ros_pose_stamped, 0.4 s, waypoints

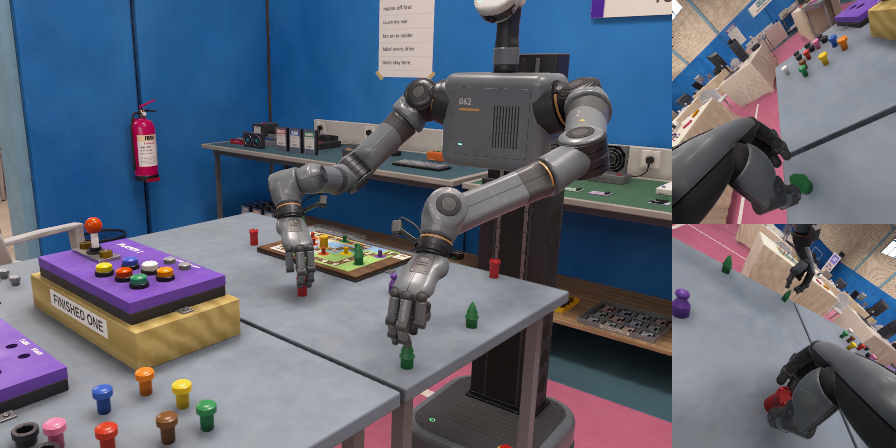R 638 -179 41, 1 2 -100, 60 80 2, 32, tips 17 23 123, 26 71 125, 6 71 125, -13 40 66. L 781 197 67, 3 -1 -100, -98 -18 -2, 35, tips 17 -21 124, 26 -72 125, 6 -72 125, -13 -40 67. Base. Camera 1618 742 511, -74 -62 -25, -64 77 0
right_pose: {position: {x: 0.6377, y: -0.1791, z: 0.0413}, orientation: {x: -0.316, y: -0.949, z: -0.011, w: 0.000}}
right_gripper: {position: 0.0316}
right_thumb: {thumb_x: 0.0169, thumb_y: 0.0227, thumb_z: 0.1235}
right_index: {index_x: 0.0257, index_y: 0.0710, index_z: 0.1245}
right_middle: {middle_x: 0.0056, middle_y: 0.0705, middle_z: 0.1248}
right_ring: {ring_x: -0.0131, ring_y: 0.0403, ring_z: 0.0665}
left_pose: {position: {x: 0.7810, y: 0.1967, z: 0.0666}, orientation: {x: -0.769, y: 0.640, z: -0.012, w: 0.005}}
left_gripper: {position: 0.0347}
left_thumb: {thumb_x: 0.0165, thumb_y: -0.0211, thumb_z: 0.1239}
left_index: {index_x: 0.0258, index_y: -0.0722, index_z: 0.1248}
left_middle: {middle_x: 0.0056, middle_y: -0.0725, middle_z: 0.1249}
left_ring: {ring_x: -0.0131, ring_y: -0.0404, ring_z: 0.0667}
base: {forward: 0.0000, left: 0.0000, turn_left: 0.000}

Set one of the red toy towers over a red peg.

right_pose: {position: {x: 0.6376, y: -0.1784, z: 0.0302}, orientation: {x: -0.312, y: -0.950, z: -0.008, w: 0.002}}
right_gripper: {position: 0.0164}
right_thumb: {thumb_x: 0.0170, thumb_y: 0.0303, thumb_z: 0.1235}
right_index: {index_x: 0.0254, index_y: 0.0625, index_z: 0.1246}
right_middle: {middle_x: 0.0056, middle_y: 0.0608, middle_z: 0.1248}
right_ring: {ring_x: -0.0132, ring_y: 0.0401, ring_z: 0.0662}
left_pose: {position: {x: 0.7815, y: 0.1972, z: 0.0662}, orientation: {x: -0.768, y: 0.641, z: -0.012, w: 0.006}}
left_gripper: {position: 0.0345}
left_thumb: {thumb_x: 0.0166, thumb_y: -0.0210, thumb_z: 0.1239}
left_index: {index_x: 0.0256, index_y: -0.0723, index_z: 0.1248}
left_middle: {middle_x: 0.0056, middle_y: -0.0725, middle_z: 0.1248}
left_ring: {ring_x: -0.0133, ring_y: -0.0403, ring_z: 0.0661}
